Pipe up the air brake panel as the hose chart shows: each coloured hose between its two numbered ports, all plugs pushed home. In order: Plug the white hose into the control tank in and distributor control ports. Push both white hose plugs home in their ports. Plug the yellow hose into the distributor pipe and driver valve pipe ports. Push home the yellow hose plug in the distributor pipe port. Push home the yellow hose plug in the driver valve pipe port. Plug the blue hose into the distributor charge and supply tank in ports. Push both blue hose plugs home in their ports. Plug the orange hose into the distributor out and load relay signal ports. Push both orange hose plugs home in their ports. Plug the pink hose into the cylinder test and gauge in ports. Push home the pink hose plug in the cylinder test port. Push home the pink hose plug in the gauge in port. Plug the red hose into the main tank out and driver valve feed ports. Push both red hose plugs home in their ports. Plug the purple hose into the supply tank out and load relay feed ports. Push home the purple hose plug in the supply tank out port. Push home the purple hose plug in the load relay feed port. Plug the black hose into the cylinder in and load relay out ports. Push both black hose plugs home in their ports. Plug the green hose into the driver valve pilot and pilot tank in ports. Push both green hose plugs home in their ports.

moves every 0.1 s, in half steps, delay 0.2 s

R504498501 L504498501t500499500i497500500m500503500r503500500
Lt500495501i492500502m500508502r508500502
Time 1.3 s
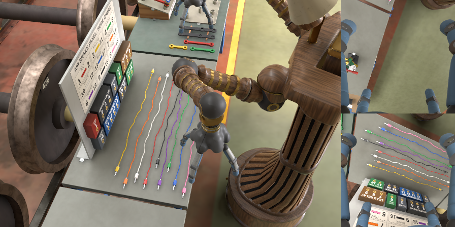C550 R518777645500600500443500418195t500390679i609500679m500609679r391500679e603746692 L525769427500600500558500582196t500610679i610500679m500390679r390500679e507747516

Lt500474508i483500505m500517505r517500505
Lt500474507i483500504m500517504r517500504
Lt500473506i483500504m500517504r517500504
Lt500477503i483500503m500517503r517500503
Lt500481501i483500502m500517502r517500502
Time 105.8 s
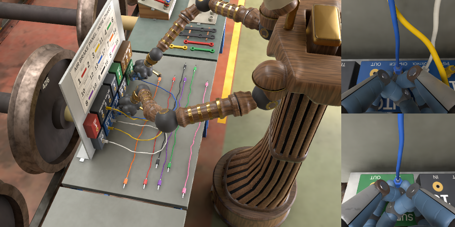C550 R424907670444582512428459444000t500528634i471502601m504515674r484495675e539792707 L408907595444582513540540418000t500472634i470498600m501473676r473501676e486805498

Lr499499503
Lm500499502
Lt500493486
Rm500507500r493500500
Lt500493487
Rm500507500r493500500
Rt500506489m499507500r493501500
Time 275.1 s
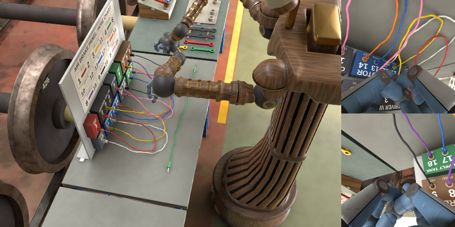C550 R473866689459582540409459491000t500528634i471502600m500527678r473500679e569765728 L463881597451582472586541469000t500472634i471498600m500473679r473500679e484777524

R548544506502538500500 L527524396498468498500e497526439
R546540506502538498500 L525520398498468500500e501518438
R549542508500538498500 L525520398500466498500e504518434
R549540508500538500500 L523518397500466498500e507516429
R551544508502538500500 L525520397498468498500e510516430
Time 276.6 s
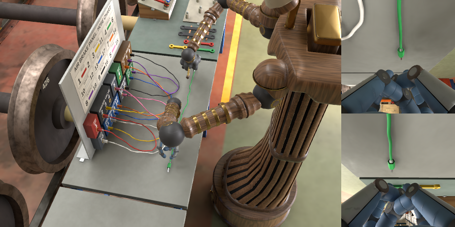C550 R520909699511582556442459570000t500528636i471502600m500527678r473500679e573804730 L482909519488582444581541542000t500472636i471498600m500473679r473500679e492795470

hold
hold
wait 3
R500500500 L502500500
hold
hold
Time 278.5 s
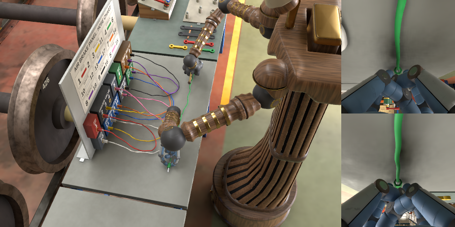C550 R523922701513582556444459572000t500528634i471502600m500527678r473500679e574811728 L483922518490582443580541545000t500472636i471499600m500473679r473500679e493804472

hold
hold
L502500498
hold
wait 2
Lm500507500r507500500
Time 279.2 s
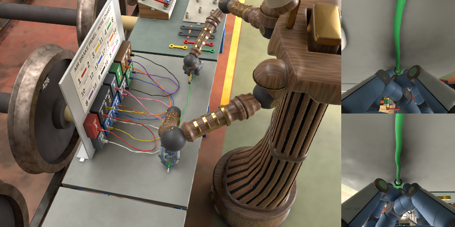C550 R523922701512582556444459572000t500528635i471502600m500527678r473500679e574811729 L483922517490582443580540545000t500472636i471498600m500473679r473500679e493804472

Lm500514493r515500493
Lm500515493r515500493
Lm500515492r515500492
Lm496514492r514497492
Lm494514492r514495492
Lm493512492
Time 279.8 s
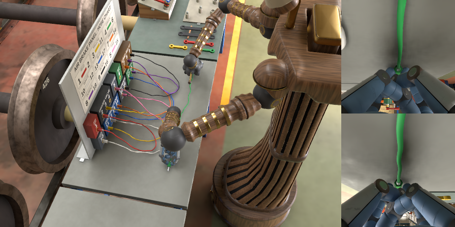C550 R523922701512582556444459572000t500528635i471502600m500527678r473500679e574811729 L483922517490582443580541545000t500472634i471498600m504483675r482503676e493804472

Lm493511493r512493493
hold
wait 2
Rm500493500r507500500
Rm500486494r515500493
Rm500485493r515500493
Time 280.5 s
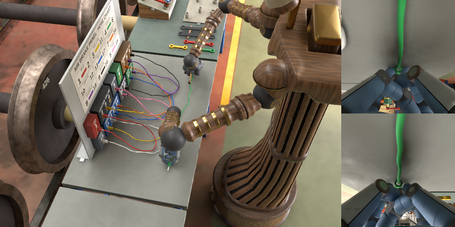C550 R523922701512582556444459572000t500528634i471502600m500527678r473500679e574811729 L483922517490582443580541545000t500472634i471498601m504484674r483503675e493804472

Rm500485492r515500492
Rm497486492r514504492
Rm494486492r514506492
Rm493488493r512507493
hold
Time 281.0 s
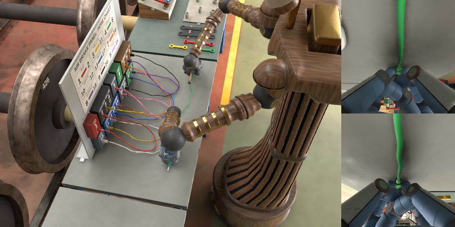C550 R523921701512582556444459572000t500528636i471502600m504517675r484496675e574811729 L483922517490582443580541545000t500472635i470498600m504484674r483503675e493804472

Rr511507493
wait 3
R500478498498498500500 L502480500502504500500
R499454496498494500500 L500456502502506500500
R496428491500490500500e496452511 L497430505502510500500e494450493
R488412482500486500500e488442509 L496412511502514500500e493434497
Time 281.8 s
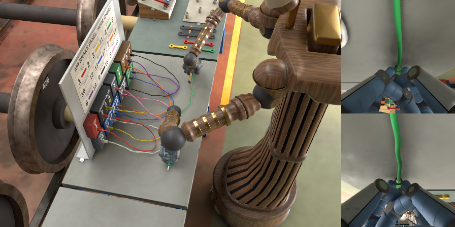C550 R523918701512582556443460571000t500528635i471502600m504516675r485496674e575810729 L483919518489582444581540543000t500472634i471498600m504484674r483504675e493803471

R479406476498482500500e485438505 L491406516502518498500e496432499
R473406471498478498500e482438500 L486406521500522498500e492432502
R470408465498476498500e477438497 L483408524500524498500e493430506
R465412462498474498500e474442493 L482412528502526498500e497432507
R463416459498472498500e471444490 L480416533502528498500e500436508
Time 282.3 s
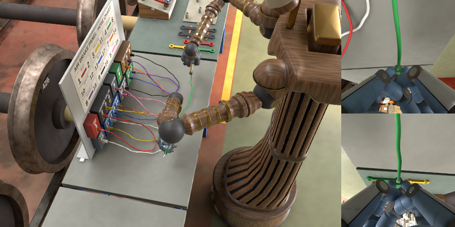C550 R517894695502583555431461561000t500528634i471502600m504516675r485496674e573794732 L479894522480583448587539529000t500472635i471498600m504484674r483504675e492785469

R459420453498470498500 L479422537502530498500e501440512
R456430448498468498500 L478432541502532498500e501446514
R455440444498466498500 L479442543502534498500e502454510
R455452442498466498500 L479452545503534497500e502464512
R457460442496466499500 L479460547503534497500e501472514
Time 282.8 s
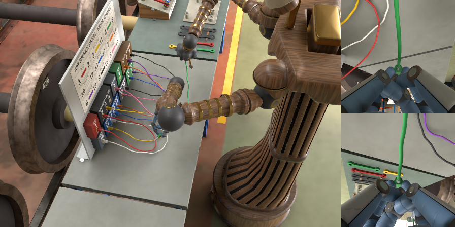C550 R505873682487585552416463539000t500528634i471502601m504516675r485496674e567778729 L473873534468585457593536503000t500472635i470498600m504484674r483504675e492767471

R457468442496466499500 L480468549504536499500e501476512
R457474444496466501500 L482474549504536499500
R457478440496466501500 L482478549504534499500
R457482440496466499500 L480482549503534497500
R455486440496464499500e473492479 L478486550503536497500e500490508
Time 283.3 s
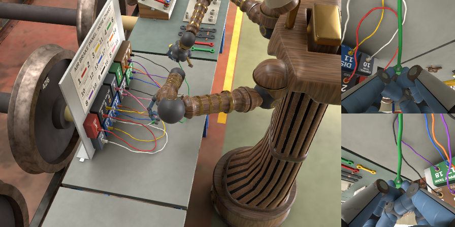C550 R491863665472586542407465511000t500528635i471502600m504516675r485496674e559770723 L466864548458586472590535472000t500472635i471498600m504484674r483504675e493758474

R455488442496464501500e475490479 L478488550504536499500
R453488443496466501500e475496481 L476488550504536499500
R449488443496466501500e475502481 L472490551503534497500
R441492445496466501500e475502481 L466492550503534497500
R436496448496464499500 L460496551503536497500
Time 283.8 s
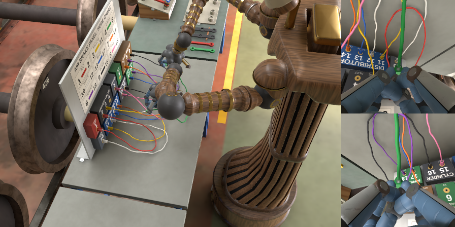C550 R477860648462588528408466480000t500528634i471502601m504516675r485496674e551768718 L459860563453588489576533444000t500472635i470498600m504484674r483504675e493755476

R424500453496466499500 L448500554506534499500
R416506459494468501500e470520476 L436506553506532499500e490522512
R408514472496474501500e470524474 L426516546504526499500e486526521
R407522485496480501500e467530470 L419524540504520499500e483536528
R409532495496486501500e467536470 L415530534502514500500e483544528
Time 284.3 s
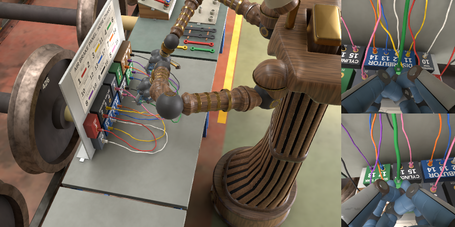C550 R456861635456589512418466453000t500528635i471502600m504516675r485496674e543770711 L444861579455589506556533424000t500472635i471498600m504484674r483504675e491757479

R411534505498490502500e469540468 L418534526502510502500e483546534
R424532510e471538469 L429534521502506502500
R441528511498498502500e479534476 L444528514
R461522510e484526481 L461520508
R477514507 L474514503500500502500
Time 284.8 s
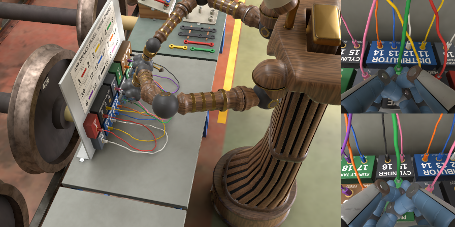C550 R431869634456590507423466446000t500528634i471502601m504516675r485496674e534777702 L421870588457590512548533419000t500472635i470498601m504484674r483504675e487767488

R489504504 L490506500
hold
hold
hold
R502500502
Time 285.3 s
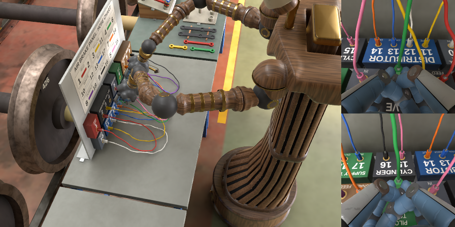C550 R426872635455589506424466446000t500528635i471502600m504516675r485496674e532781699 L416873588456589512547534419000t500472635i471498600m504484674r483504675e486771491

hold
hold
R504500501 L502496502
hold
hold
hold
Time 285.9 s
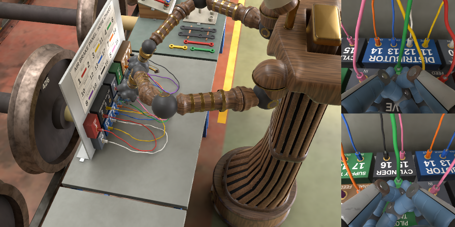C550 R426873636455589506424465446000t500528634i471502601m504516675r485496674e532781700 L416873588456589512547534419000t500472635i470498600m504484674r483504675e486771491

hold
R496498501501498506500 L498500498501498504500
R490500500502498510500 L494502501502494510500
R490502500502498510500 L493502504502494512500
R492500502502496510500 L492500502502494510500
R494500501502496510500 L494500501502494510500
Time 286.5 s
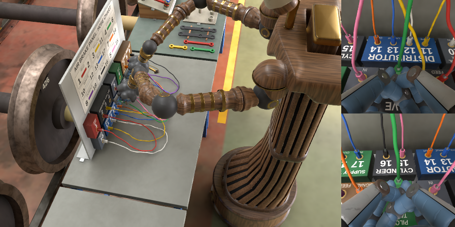C550 R425873636452587506425463445000t500528634i471502601m504516675r485496674e533782700 L415873589453588511548536420000t500472634i471498601m504484674r483504675e486771491

R496500501502498508500 L498500502502496508500
R494498501 L496500501
R492498502 L492498502
R490498502 L490498502
R488498502 L490498502
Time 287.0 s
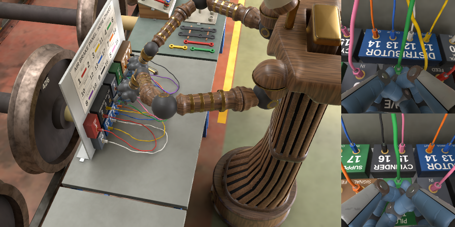C550 R422873637446584507429459442000t500528635i471502600m504516675r485496674e533783701 L412873589447584511548541422000t500472635i470498600m504484674r483504675e485773492

R486496503 L488498502
R486496501 L486496503e497504515
R486498503 L486496501e497504515
R485498505 L484496499e498508511
R487498505 L485498499e498508511
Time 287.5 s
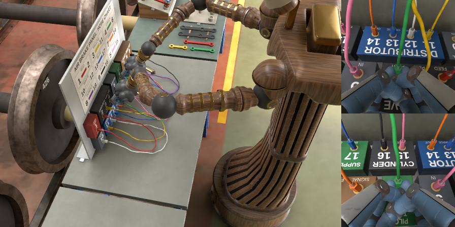C550 R418873637446584506429459442000t500528634i471502601m505515674r486495673e532784699 L409874590447584511548541422000t500472634i471498601m505485673r485505674e485774494

L487498499
R495498503 L489496498
R496496501 L496496501
R498496498 L498496502
R498498498 L498500502
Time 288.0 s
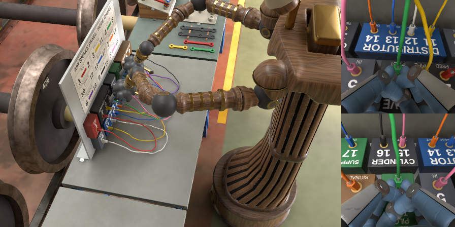C550 R416873638446584506429459442000t500528634i471502601m507514673r488493672e531784698 L406873591447584511548541422000t500472634i471498600m507486672r488506672e485774495

R498502500 L498502500
R498502502 L498502498
R500500502501500504500e497502497 L500502498500500502500
R502498500e497498497 L502500500501500504500
R506498499501500504500 L506500499501500506500
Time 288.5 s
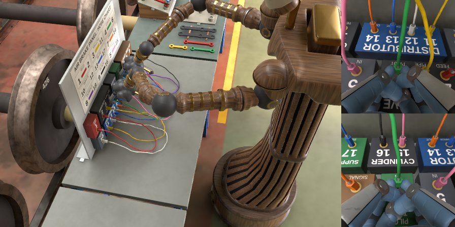C550 R415873638446584506429459442000t500528634i471502600m506514673r488493672e531785698 L406873591447584511548541422000t500472634i470498600m507486672r487506672e485774495

R510498498501500506500 L507500496
L507498496500498502500
R506498499 L506498499
hold
hold
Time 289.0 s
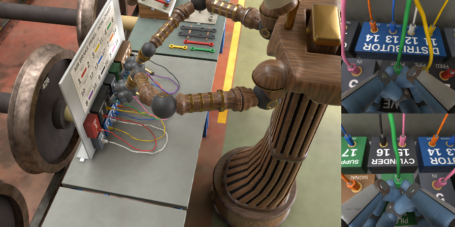C550 R416873638443582507431457442000t500528634i471502601m505515674r486494673e532784699 L407873591444582511547543423000t500472634i471498601m506485673r486505673e485774494

hold
hold
R504496499
R505494497 L504498499
hold
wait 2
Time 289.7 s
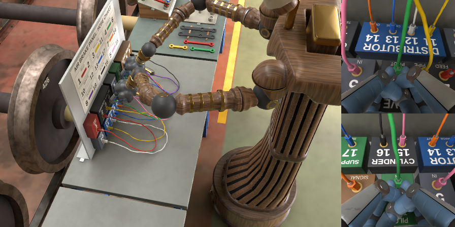C550 R417873637443582507431457442000t500528634i471502601m504515674r485495674e532784699 L407873591444582511547543423000t500472634i471498601m505485673r485504674e485774494

Lm500493500r493500500
Lm498493500r493498500
Lm497493500r493498500
Lt500494489m498493500r493498500
Lm498494503r493499503
L503498497m498499503r498499503
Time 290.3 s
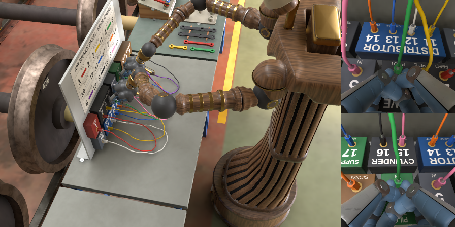C550 R417873637443582507431457442000t500528634i471502601m504515674r485495674e532784699 L407873591444582511547543423000t500472634i471498601m503478673r478502673e485774494

Lm498503502r502499502
Lt500494488m499503502r503499502
Lm499501502r501499502
Lt500494486m500499502r499499502
hold
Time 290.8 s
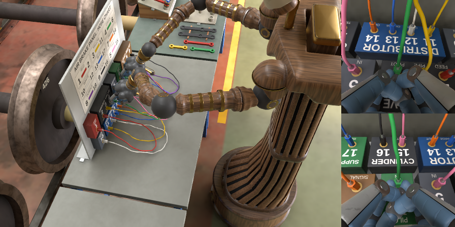C550 R417873637443582507431457442000t500528634i471502601m504515674r485495674e532784699 L407874590444582511547543423000t500472635i470498601m501476677r476501677e485774493

Lt500493486
Rt500506488m500507500r493500500
Rm499507500r493502500
Rm498507500r493502500
Rm499507500r493502500 L502498500
Rm498506503r493502503
Rt500506489m498501503r497502504
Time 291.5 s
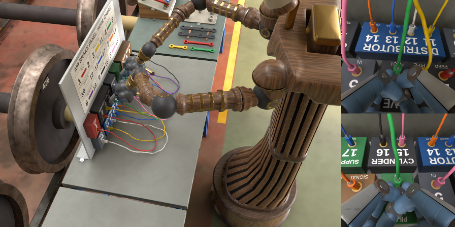C550 R417873637443582507431457442000t500528634i471502601m503521674r479496674e532784699 L407873590444582511547543423000t500472634i471498600m500475678r475500679e485774494

Rm498498502r502502502
Rm499498502r502502502
Rr501501502
Rt500506488
Rm500500501
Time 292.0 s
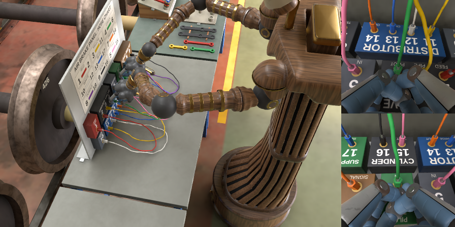C550 R417873637443582507431457442000t500528634i471502601m500524677r475499677e532784699 L407873590444582511547543423000t500472636i471498600m500475678r475500679e485774494

Rt500506487
hold
R506498499 L506498499500502500500
R522500495500502500500t500507486 L522500495500506500500
R536502494500504500500 L535500491500508500500e503498483
R538502494502504500500 L537500490500508502500e504494481
R531502493502504500500 L529500492500506502500
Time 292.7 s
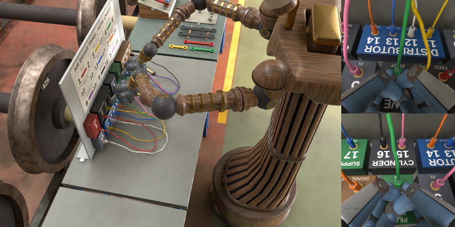C550 R420873637443582508430457443000t500527635i471501600m500525679r475500679e532784700 L410874590444582513545543422000t500472635i471498600m500475678r475500679e485774492

R518502496 L518500496
hold
hold
hold
R504498499 L504498499m500507500r507500500
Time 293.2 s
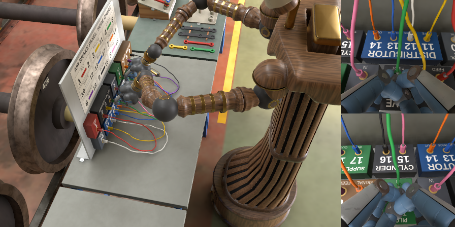C550 R424874636443582510429457444000t500528635i471502600m500525679r475500679e534784701 L415874589444582515542543420000t500472634i471498600m500475678r475500679e486773488

hold
Lm500509498r507500500
Lm500511496r507500499
Lm500511495r507500499
Lm500511495r507500499
